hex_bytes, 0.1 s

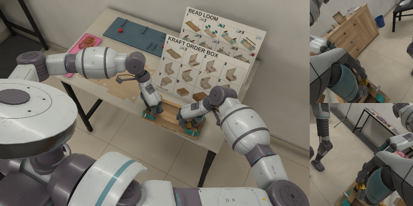R 107 1168 607, 0 100 0, -99 0 17, 13, tips 17 42 152, 34 75 155, 9 76 153. L -67 1168 692, 0 100 0, -63 1 77, 11, tips 24 -41 152, 35 -77 155, 8 -69 151. Base. Camera 2068, -4 85 53, 100 5 0

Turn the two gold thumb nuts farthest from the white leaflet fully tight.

8008008007FD8097B5FFF8008008008008008008008008008008008008018017C5FFF800800800800800800800800800800800800
